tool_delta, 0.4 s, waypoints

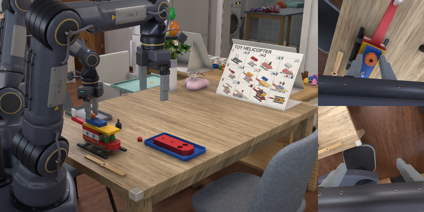R -16 335 1124, 0 100 0, 50 0 -87, 110. L -266 560 1559, 0 100 0, 43 0 90, 36. Base. Camera 693, 0 32 95, 100 0 0

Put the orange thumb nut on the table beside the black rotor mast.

R501500501 L500500500500500611500 B500501500
